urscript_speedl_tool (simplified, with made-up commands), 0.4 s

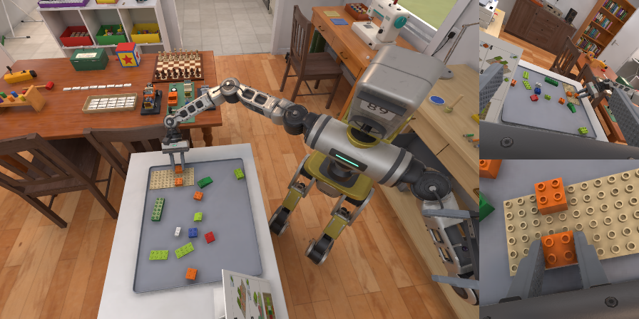R -262 832 595, 9 76 -64, -99 0 -13, 30. L 389 438 137, -99 7 14, 11 -32 94, 110. Base. Camera 869, 1 79 61, 100 -2 0

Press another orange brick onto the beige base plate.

right: speedl(in_tool([-0.018, 0.000, 0.021, 0.00, -0.03, 0.00]), a=5)
right: rq_move(207)
left: speedl(in_tool([0.000, 0.000, 0.000, 0.00, 0.00, 0.00]), a=5)
left: rq_move(0)
set_base([0.000, 0.000, 0.000])
